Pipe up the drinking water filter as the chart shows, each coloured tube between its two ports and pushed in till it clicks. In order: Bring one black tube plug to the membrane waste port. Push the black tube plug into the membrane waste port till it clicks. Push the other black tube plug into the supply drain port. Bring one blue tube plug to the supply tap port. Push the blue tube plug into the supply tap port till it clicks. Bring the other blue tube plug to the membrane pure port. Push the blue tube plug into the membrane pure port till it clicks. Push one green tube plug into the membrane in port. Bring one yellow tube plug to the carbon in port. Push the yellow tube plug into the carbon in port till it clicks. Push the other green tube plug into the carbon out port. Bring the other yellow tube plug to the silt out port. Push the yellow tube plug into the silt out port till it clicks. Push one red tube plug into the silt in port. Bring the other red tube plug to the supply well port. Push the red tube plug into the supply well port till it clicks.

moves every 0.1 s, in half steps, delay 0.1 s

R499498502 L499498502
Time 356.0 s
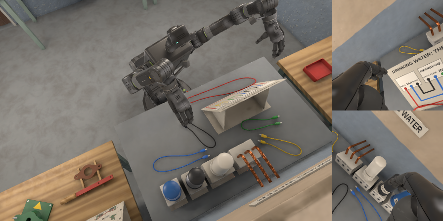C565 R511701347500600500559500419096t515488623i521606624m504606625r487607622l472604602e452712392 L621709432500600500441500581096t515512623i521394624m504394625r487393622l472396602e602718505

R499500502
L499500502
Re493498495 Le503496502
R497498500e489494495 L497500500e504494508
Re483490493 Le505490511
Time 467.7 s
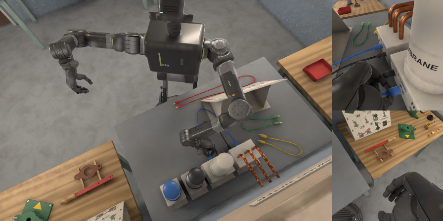C565 R392717392545588514447539424028t515525624i521569625m504568625r488569622l472571610e371709467 L549797317517587455410495457000t512462622i515438625m506456567r490460559l479460553e578714348

L508498474
L507498472t508464480m500499497r500499498
L504498477
hold
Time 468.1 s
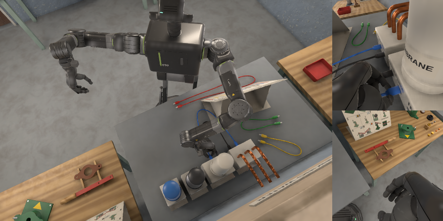C565 R392717392545588514447539424028t515525624i521569625m504568625r488569622l472571610e371709467 L549796315517588455410495457000t512462622i515438625m506456564r490459557l478459551e578714348

L504498479r500498499l500499500
L506500479
L509502482
L508502490
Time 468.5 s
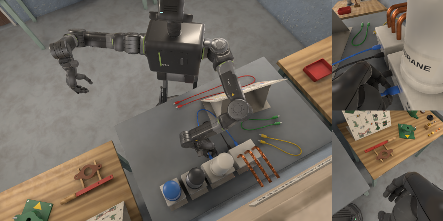C565 R392717392545588514447539424028t515525624i521569625m504568625r488569622l472571610e371709467 L549796315517588455410496457000t510461622i515436625m506455563r490457556l478458551e577714348

L510500498
L509500505e502494500
L507500507e498494498
L505500505
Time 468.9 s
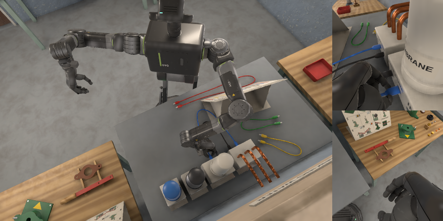C565 R392717391545588514447539424028t515525624i521569625m504568625r488569622l472571610e371709467 L549796315517587454410495457000t511461622i515437625m506455563r490457556l478458551e578714348

hold
hold
Lt506472486i506533484
Lt502490497i502512497
Lt500501500i500499500
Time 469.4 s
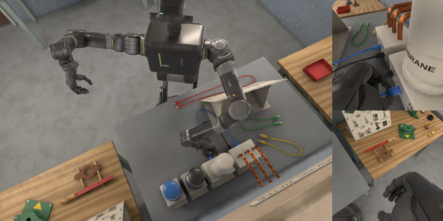C565 R392717391545588514447539424028t515525624i521569625m504568625r488569622l472571610e371709467 L550797316517587453410495458001t512462623i516438625m506455563r490457556l478458551e578713348

Li500498500
Lt500500499i500497500
Lt500500499i500497500
Lt501505500i500494500m500500502r500501501l500501501
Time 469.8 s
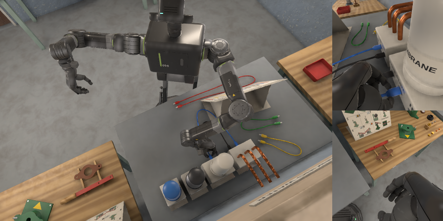C565 R392717391545588514447539424028t515525624i521569625m504568625r488569622l472571610e371709467 L550797316517587454410495458005t511466623i516435625m506455563r490457556l478458551e578713348

L502498502t502509501i499496500m500501506r500501502l500500503
Lt503510501i499499500m500502507r500502506l500501503
Lt502505501m500501507r500501504l501502506
L500496500m500500505r500502506
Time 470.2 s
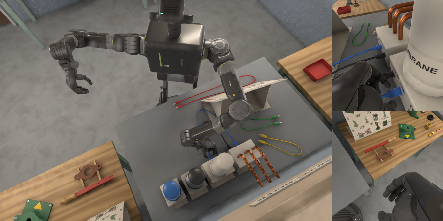C565 R392717391545588514447539424028t515525624i521569625m504568625r488569622l472571610e371709467 L550797316517587454410495458016t514475624i515431626m506457569r490459560l478459554e578713348

L500478502r500501505l500500503
L501458506t501499500m500500502l500500502
L511436514500496500500m500500502
L525426524498490502500
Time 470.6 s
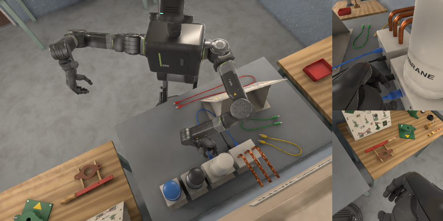C565 R392717391545588514447539424028t515525624i521569625m504568625r488569622l472571610e371709467 L550791317517587454410495458015t515475624i515432625m506457573r490460565l478461559e579711348

L553426525497482505500
L580432524497474507500
L598448527497468507500
L603460530497464507500
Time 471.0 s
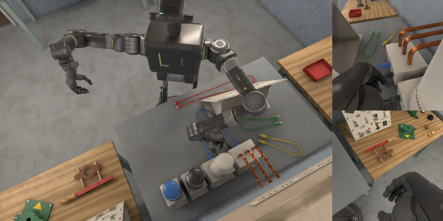C565 R392717391546588514447539424028t515525624i521569625m504568625r488569622l472571610e371709467 L561778322520587454416491446015t515475624i515432625m506457574r490460565l478461559e591703352

L608474534497462505500e589484553
L610484533497460505500e581488557
L610494533497460505500
L607498532497460505500
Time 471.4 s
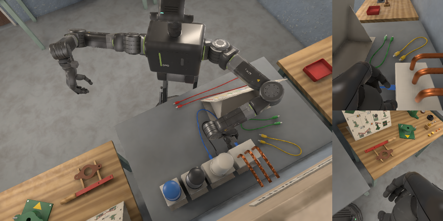C565 R393717391545588514447539424028t515525624i521569625m504568625r488569622l472571610e371709467 L582773328528587459433487427015t515475624i515432625m506457574r490460565l478461559e608700361

L607498532495460505500
L607500530494460503500
L605500528494460503500
L601498529494460501500
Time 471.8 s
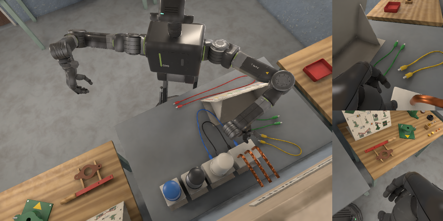C565 R393717391545588514447539424028t515525624i521569625m504568625r488569622l472571610e371709467 L603773334535586464455482413015t515475624i515432625m506457574r490460565l478461559e623701375

L601496529494460501500
L599496531496460499500
L598498535498460498500
L594504540499460496500
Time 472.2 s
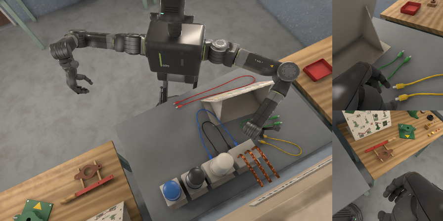C565 R393717391545588514447539424028t515525624i521569625m504568625r488569622l472571610e371709467 L622773340544586472480479404015t515475624i515432625m506457574r490460565l478461559e632703388

L590512549505462495500
L587520558509462494500
L577532568513464496500
L568544571517468495500
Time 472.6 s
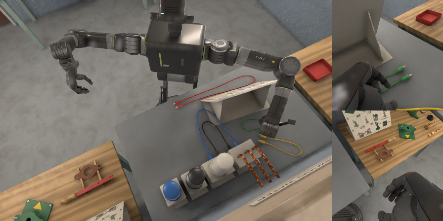C565 R393717391545588514447539424028t515525624i521569625m504568625r488569622l472571610e371709467 L640775351551585487504483402015t515475624i515432625m506457574r490460565l478461559e636705397

L554554576520472496500e506506511
L544558575522476498500e501504504
L530552564518482501500
L518540546514488500500
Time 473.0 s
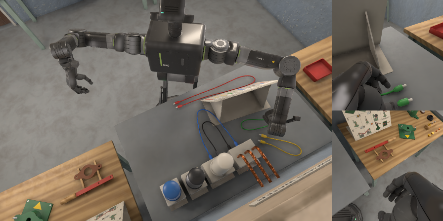C565 R393717392545588514447539424028t515525624i521569625m504568625r488569622l472571610e371709467 L651786366553584508522495403015t515475624i515432625m506457574r490460565l478461559e637707400

L508520523
hold
hold
hold
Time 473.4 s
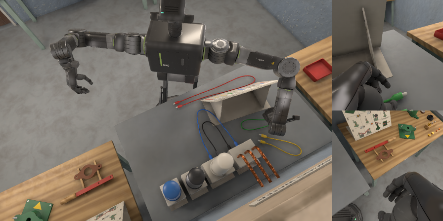C565 R393717391545588514447539424028t515525624i521569625m504568625r488569622l472571610e371709467 L653790371553584514526499403015t515475624i515432625m506457574r490460565l478461559e637708400

hold
hold
L497498496
hold
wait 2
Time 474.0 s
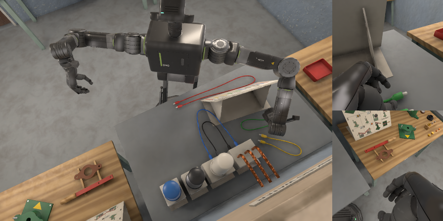C565 R393717391545588514447539424028t515525624i521569625m504568625r488569622l472571610e371709467 L652790371553584514526499403015t515475624i515432625m506457574r490460565l478461559e637708400

L507518507
L515540514
L520552521502502500500
L518552519
L515546514500502502500
